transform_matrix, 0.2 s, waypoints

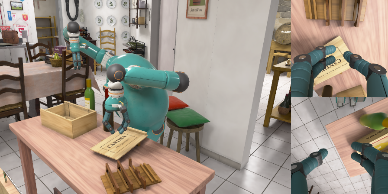R 329 -120 1129, 0 0 -100, -1 100 0, 45, tips 0 -32 146, 12 30 147, -12 30 147. L 303 561 1000, 1 -1 -100, 100 -4 1, 14, tips 0 16 145, 12 -15 146, -12 -15 146. Base. Camera 583 1385 1441, -42 -85 -33, -90 43 3
right matrix: -1.000 -0.008 -0.004 0.329 -0.008 1.000 -0.001 -0.120 0.004 -0.001 -1.000 1.129; gripper: 0.045; thumb: 0.000 -0.032 0.146; index: 0.012 0.030 0.147; middle: -0.012 0.030 0.147
left matrix: 0.037 0.999 0.009 0.303 0.999 -0.037 -0.006 0.561 -0.005 0.009 -1.000 1.000; gripper: 0.014; thumb: 0.000 0.016 0.145; index: 0.012 -0.015 0.146; middle: -0.012 -0.015 0.146
base: 0.000 0.000 0.000

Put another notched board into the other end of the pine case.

right matrix: -1.000 -0.008 -0.004 0.329 -0.008 1.000 -0.002 -0.120 0.004 -0.002 -1.000 1.129; thumb: 0.000 -0.032 0.145; index: 0.012 0.031 0.146; middle: -0.012 0.031 0.146
left matrix: 0.030 0.999 0.011 0.290 1.000 -0.030 -0.004 0.614 -0.004 0.011 -1.000 0.982
